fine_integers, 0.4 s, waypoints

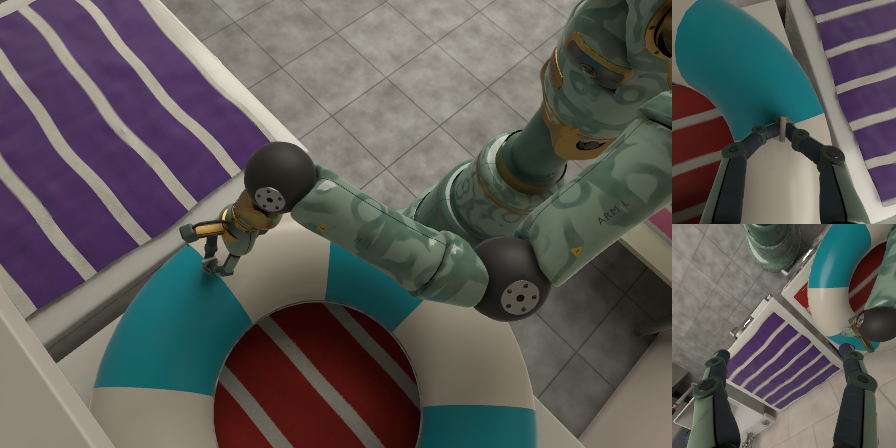R 407 71 450, 0 0 -100, 0 100 0, 83, tips 0 -50 96, 0 49 97. L 519 283 168, 46 20 -86, 40 -92 0, 0, tips 0 4 96, 0 -6 96. Camera 422 470 724, -8 -40 -91, -100 -2 10
40684,7081,44997,-2,-31399,24,8320,0,-4950,9645,0,4898,9687,51903,28273,16781,-28772,-5955,-7760,0,0,366,9580,0,-590,9576

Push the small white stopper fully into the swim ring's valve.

40761,7214,44966,-2,-31406,17,8320,0,-4950,9645,0,4898,9687,51864,28339,17190,-28784,-5955,-7630,0,0,-713,9014,0,962,8732
